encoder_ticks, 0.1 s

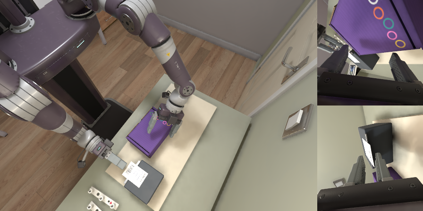R joints 1 58 75 55 -1 -81 -90, 503 -190 98, 96 1 -29, -29 0 -96, 26. L joints -4 85 -3 61 -124 -52 89, 559 4 115, -4 -66 -75, 78 44 -44, 93. Torso joints 860. Base. Camera 681 -163 777, -27 36 -89, 83 55 -3
2054,2703,2897,2678,2038,1125,1025,26,2000,3017,2017,2747,642,1452,3064,93,860,0,0,2048

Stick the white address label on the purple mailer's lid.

2051,2820,2855,2572,2041,1074,1025,26,2040,2941,2029,2828,637,1428,3129,93,860,0,0,2048
